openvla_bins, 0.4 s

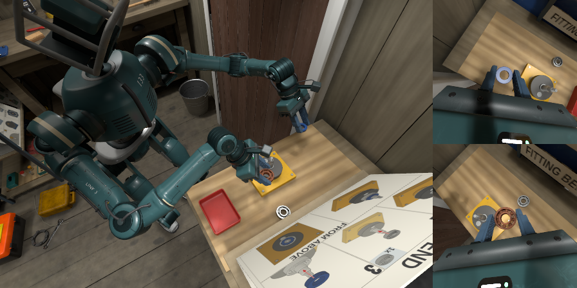R 152 92 696, 66 48 58, -9 81 -58, 46. L 296 -64 783, 47 77 42, -68 63 -37, 34. Base. Camera 792, -8 -58 -81

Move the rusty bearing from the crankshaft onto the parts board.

112 194 136 130 141 144 84 128 128 128 128 128 128 1 128 128 128
